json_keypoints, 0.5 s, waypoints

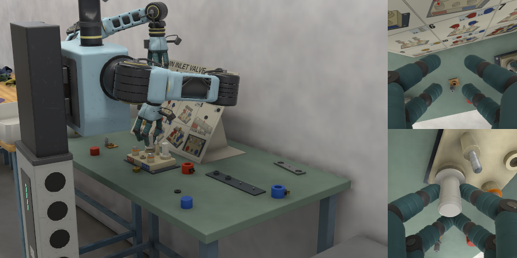R 266 123 842, -14 22 -97, -86 -50 1, 15, tips 19 -18 131, 19 13 131, -19 7 130, -19 -4 130. L 401 284 1033, 0 0 -100, -17 -99 0, 24, tips 19 20 131, 19 -20 131, -19 -19 131, -19 19 131. Base. Camera -462 -1439 1354, 49 83 -27, 86 -51 -1
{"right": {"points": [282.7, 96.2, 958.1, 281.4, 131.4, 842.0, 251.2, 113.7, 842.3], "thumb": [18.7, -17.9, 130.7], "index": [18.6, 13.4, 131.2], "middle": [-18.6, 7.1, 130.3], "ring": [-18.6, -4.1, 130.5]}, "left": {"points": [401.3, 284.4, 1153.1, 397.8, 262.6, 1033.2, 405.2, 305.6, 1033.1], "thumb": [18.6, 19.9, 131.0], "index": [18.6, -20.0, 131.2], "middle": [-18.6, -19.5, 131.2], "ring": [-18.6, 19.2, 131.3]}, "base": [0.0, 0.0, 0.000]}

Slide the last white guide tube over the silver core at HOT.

{"right": {"points": [282.0, 96.4, 951.5, 274.6, 127.7, 835.4, 257.0, 117.4, 835.5], "thumb": [18.7, -10.1, 128.3], "index": [18.6, -0.3, 125.5], "middle": [-18.6, -4.5, 124.5], "ring": [-18.6, 8.0, 123.9]}, "left": {"points": [401.4, 284.1, 1153.1, 397.9, 262.3, 1033.1, 405.3, 305.6, 1033.0], "thumb": [18.6, 20.0, 131.8], "middle": [-18.6, -19.1, 131.4], "ring": [-18.6, 19.5, 131.3]}}
